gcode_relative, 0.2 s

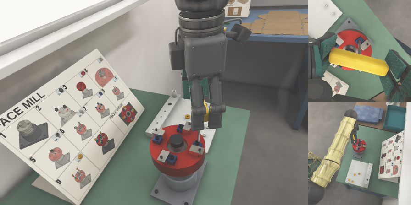R 689 134 272, 1 0 -100, -32 95 -1, 83. Base. Camera 658 434 522, 30 -73 -61, -95 -28 -14

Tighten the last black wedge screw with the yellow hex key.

G91 G1 X3.0 Y-0.1 Z-1.0 A0.3 B0.0 C22.2 S72.6
